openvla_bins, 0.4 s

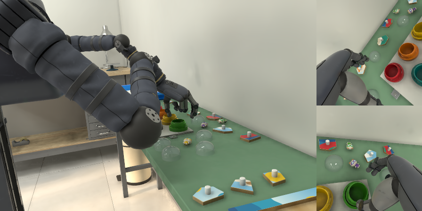R 77 28 898, 14 88 46, 96 -1 -28, 64, tips 15 7 124, 24 87 125, 7 87 125, -10 40 66, -21 39 59. L -48 -97 1182, 8 97 22, -99 5 15, 96, tips 15 12 123, 21 -106 124, 4 -106 125, -13 -107 122, -28 -104 102. Base. Camera 301, -8 -97 -22

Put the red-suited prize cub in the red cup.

141 113 104 115 102 123 172 128 128 128 128 128 128 128 128 128 128 128 128 128 128 128 128 128 128 128 128 128 255 128 128 128 128 128 128 128 128 128 128 128 128 128 128 128 128 128 128
